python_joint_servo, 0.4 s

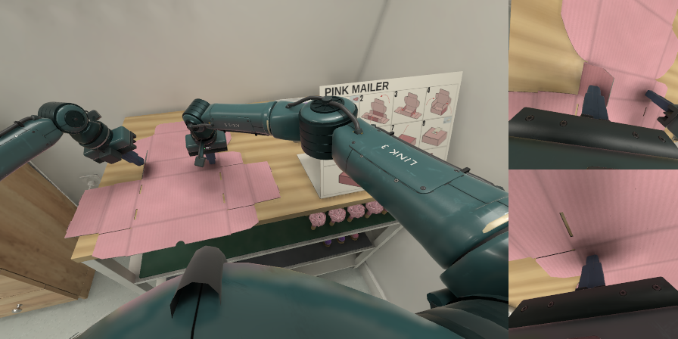R joints 83 -4 -102 47 -101 68 -125, 605 26 877, 26 -1 -96, -1 100 -2, 0. L joints 68 44 -69 77 81 -69 32, 597 238 920, 27 -29 -92, 1 -95 30, 0. Torso joints 416. Base. Head -11 47. Camera 107 -16 1344, 67 -14 -73, -20 -98 0
right.servo_j([1.441, -0.070, -1.784, 0.827, -1.762, 1.187, -2.179])
right.gripper.move(0.000)
left.servo_j([1.188, 0.765, -1.208, 1.340, 1.407, -1.209, 0.554])
left.gripper.move(0.000)
torso.move(0.416)
base.move(0.000, 0.000, 0.000)
head.move(-0.200, 0.820)

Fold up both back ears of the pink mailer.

right.servo_j([1.457, -0.046, -1.751, 0.810, -1.702, 1.245, -2.242])
left.servo_j([1.148, 0.691, -1.247, 1.317, 1.318, -1.161, 0.612])
